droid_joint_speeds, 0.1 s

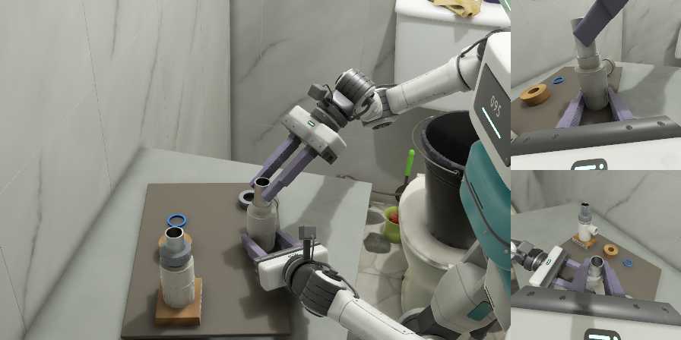R joints 46 23 -45 119 -148 82 29, 541 -8 151, 66 44 -61, 55 -84 0, 29. L joints 40 38 -61 93 -75 24 -56, 542 -9 27, 39 -87 -31, -91 -41 0, 54. Torso joints 345. Base. Camera 558 913 852, 0 -81 -58, -100 -1 2

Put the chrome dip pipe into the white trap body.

[0.09, -0.05, -0.05, -0.06, 0.05, 0.17, 0.00, 0.55, 0.00, 0.00, 0.01, 0.00, 0.01, 0.00, -0.01, 0.66, 0.000, 0.000, 0.000, 0.00]
